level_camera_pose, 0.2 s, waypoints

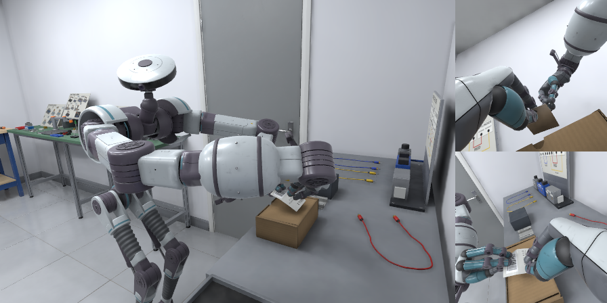R 188 348 781, -42 69 59, 87 13 47, 0, tips 21 50 153, 30 64 155, 6 63 154. L 152 374 864, 74 22 -64, -17 98 13, 0, tips 22 -49 153, 30 -63 154, 6 -65 154. Base. Camera 1403, -1 26 97, 100 5 0
R547587445458569559587513547000t500500500i500500500m500500500 L538594466574522436483598513000t500500500i500500500m500500500 B500500500

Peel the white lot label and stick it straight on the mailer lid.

R550591450t501503500i499498500m500499499 L541596465576520438477597504000t502486495i499511496m500504498
